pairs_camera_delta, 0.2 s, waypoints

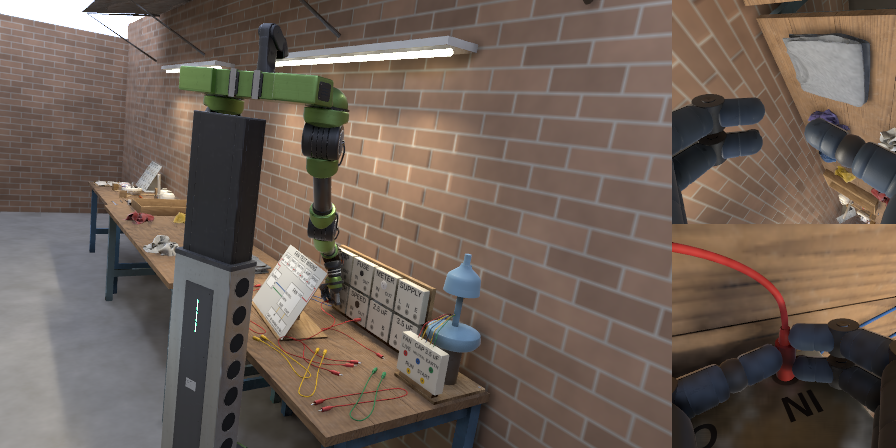R -33 350 2244, -22 83 51, -54 -54 65, 4, tips 0 -10 125, 12 11 130, -12 12 129. L -546 -105 2260, 31 57 76, -90 43 5, 25, tips 0 22 130, 12 -20 130, -12 -20 130. Base. Camera 808, 13 -97 -19

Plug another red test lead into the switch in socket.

R: position x=+1 y=+0 z=+0 rotation rx=+0.0 ry=+0.0 rz=+0.1 grip=+22 thumb thumb_x=+0 thumb_y=-13 thumb_z=+5 index index_x=+0 index_y=+10 index_z=+1 middle middle_x=+0 middle_y=+10 middle_z=+1 | L: position x=+0 y=+0 z=+0 rotation rx=+0.1 ry=+0.0 rz=+0.0 grip=-1 thumb thumb_x=+0 thumb_y=+1 thumb_z=+1 index index_x=+0 index_y=-1 index_z=+0 middle middle_x=+0 middle_y=+0 middle_z=+0 | base forward=+0 left=+0 turn_left=+0.0
